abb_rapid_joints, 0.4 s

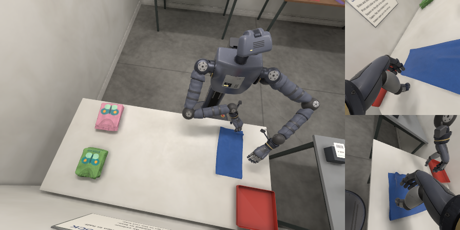R joints 54 11 -93 119 28 -77 51, 305 122 97, -1 -4 -100, 55 84 -4, 41, tips 15 19 124, 21 75 125, 4 75 125, -13 75 122, -28 77 110. L joints 57 68 -82 104 83 -19 -19, 534 243 108, 23 -15 -96, -65 71 -26, 41, tips 15 -19 125, 21 -75 125, 4 -75 125, -13 -75 122, -28 -77 109. Torso joints 730. Base. Camera 843 -304 1298, -41 -7 -91, -17 99 1
T_ROB_R: MoveAbsJ [54.3,10.5,-92.6,119.5,27.7,-76.9,50.7], vmax, fine, tool0;
T_ROB_R: g_MoveTo 40.8;
T_ROB_R: Set_thumb [14.9,19.1,124.2];
T_ROB_R: Set_index [21.4,74.9,125.3];
T_ROB_R: Set_middle [3.5,75.0,125.5];
T_ROB_R: Set_ring [-12.6,75.4,121.6];
T_ROB_R: Set_little [-28.0,77.0,109.5];
T_ROB_L: MoveAbsJ [56.8,67.6,-81.8,104.1,83.3,-19.3,-18.9], vmax, fine, tool0;
T_ROB_L: g_MoveTo 40.8;
T_ROB_L: Set_thumb [15.3,-19.0,124.8];
T_ROB_L: Set_index [21.1,-74.7,125.2];
T_ROB_L: Set_middle [4.0,-74.9,125.3];
T_ROB_L: Set_ring [-12.7,-75.2,121.7];
T_ROB_L: Set_little [-27.9,-77.1,109.1];
Set_torso [729.9];
Set_base [0.0,0.0,0.0];

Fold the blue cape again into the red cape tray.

T_ROB_R: MoveAbsJ [51.0,15.2,-92.7,124.5,19.6,-79.8,57.4], vmax, fine, tool0;
T_ROB_R: g_MoveTo 41.1;
T_ROB_R: Set_thumb [14.9,18.1,124.2];
T_ROB_R: Set_index [21.4,75.0,125.3];
T_ROB_R: Set_middle [3.6,75.1,125.4];
T_ROB_R: Set_ring [-12.5,75.1,121.6];
T_ROB_R: Set_little [-27.9,77.1,109.5];
T_ROB_L: MoveAbsJ [51.4,73.1,-79.7,115.1,59.9,-20.7,6.2], vmax, fine, tool0;
T_ROB_L: g_MoveTo 41.8;
T_ROB_L: Set_thumb [15.3,-18.1,124.8];
T_ROB_L: Set_index [21.0,-74.8,125.2];
T_ROB_L: Set_middle [4.0,-75.0,125.3];
T_ROB_L: Set_ring [-12.6,-75.3,121.7];
T_ROB_L: Set_little [-27.8,-77.3,109.0];
Set_base [0.2,0.0,0.0];
